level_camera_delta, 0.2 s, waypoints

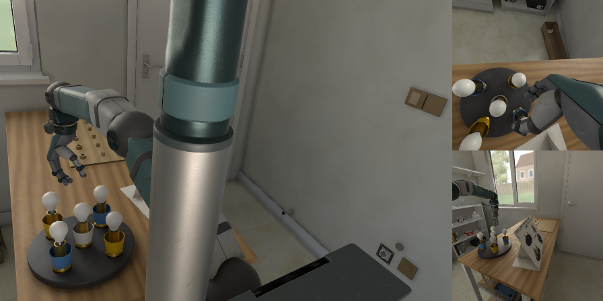R -364 565 841, 57 80 -20, -75 60 26, 56, tips 15 11 124, 21 82 126, 4 83 125. Base. Camera 796, 6 44 89, 99 -14 0

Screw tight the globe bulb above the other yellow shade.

R480500490500395500500t500500500i500500500m500501500
